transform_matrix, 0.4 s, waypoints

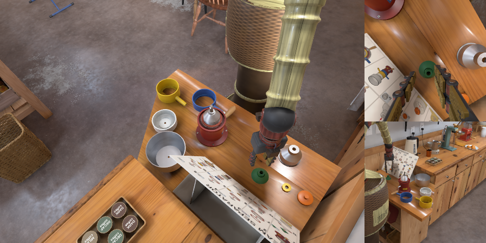R 201 -651 111, -1 1 -100, 75 66 0, 42. Base. Camera 209 -1047 921, -35 43 -83, 87 49 -11
matrix: -0.657 0.754 -0.008 0.201 0.754 0.657 0.008 -0.651 0.011 0.000 -1.000 0.111; gripper: 0.042
base: 0.000 0.000 0.000

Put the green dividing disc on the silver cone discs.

matrix: -0.657 0.754 0.002 0.225 0.754 0.657 -0.003 -0.660 -0.004 -0.001 -1.000 0.081
base: 0.000 0.000 0.001
